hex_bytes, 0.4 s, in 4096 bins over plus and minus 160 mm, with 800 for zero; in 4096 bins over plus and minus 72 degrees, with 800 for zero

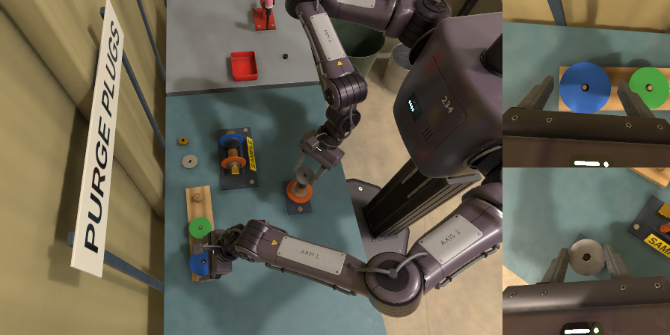R 166 840 406, -34 87 -35, -72 0 70, 52. L -124 962 189, -54 84 -5, -9 0 100, 95. Base. Camera 1819, 1 89 45, 100 -1 0

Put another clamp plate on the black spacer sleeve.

75F7FA9238008008009D37A07F789880080080023B800800800
